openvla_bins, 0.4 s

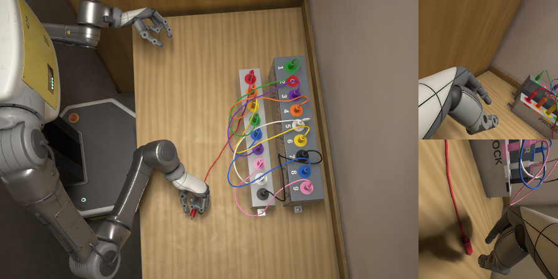R -48 219 1396, -8 85 52, 99 11 -4, 13, tips 15 30 134, 16 72 135, 6 47 80, -11 43 71. L -145 -322 1421, 66 66 35, -65 74 -18, 12, tips 15 -30 134, 17 -71 135, 7 -47 80, -11 -44 71. Base. Camera 1460, -1 -24 -97

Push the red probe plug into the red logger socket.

128 133 150 128 128 128 33 128 128 128 128 128 128 128 128 128 128 128 128 128 128 128 128 128 128 30 128 128 128 128 128 128 128 128 128 128 128 128 128 128 128
